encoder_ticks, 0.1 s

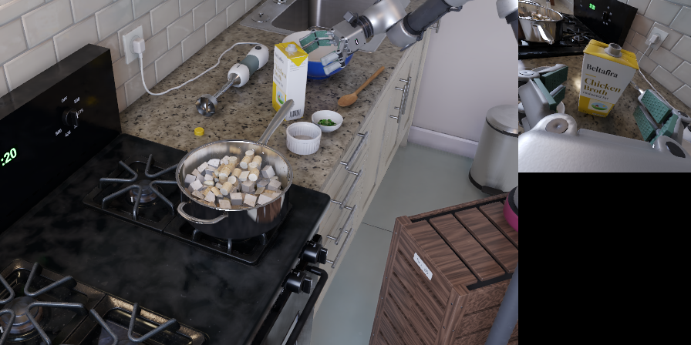R joints -12 35 105 -99 -69 44, 832 283 148, -7 93 -37, 100 7 -1, 112. Camera -499 938 879, 74 -28 -61, -34 -94 2
1912,2443,3237,920,1268,2552,112

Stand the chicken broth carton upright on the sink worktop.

done
